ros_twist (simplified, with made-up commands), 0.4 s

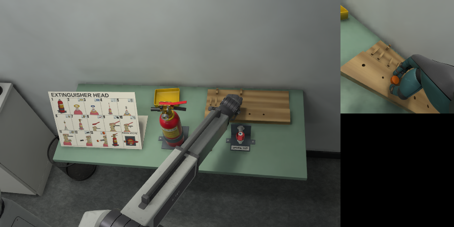R 817 -131 43, 0 0 -100, 99 10 0, 26, tips 15 26 122, 23 68 123, 6 68 123, -9 32 78, -18 32 70. Base. Camera -136 -367 1557, 48 28 -83, 29 -94 -15

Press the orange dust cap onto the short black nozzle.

twist: {linear: {x: 0.000, y: 0.000, z: 0.000}, angular: {x: 0.00, y: 0.00, z: 0.00}}
gripper: {position: 0.004}
thumb: {thumb_x: 0.000, thumb_y: 0.007, thumb_z: 0.000}
index: {index_x: 0.000, index_y: -0.017, index_z: -0.003}
middle: {middle_x: 0.000, middle_y: -0.017, middle_z: 0.000}
ring: {ring_x: 0.000, ring_y: 0.000, ring_z: 0.000}
little: {little_x: 0.000, little_y: 0.000, little_z: 0.000}
cmd_vel: {linear: {x: 0.000, y: 0.000}, angular: {z: 0.000}}
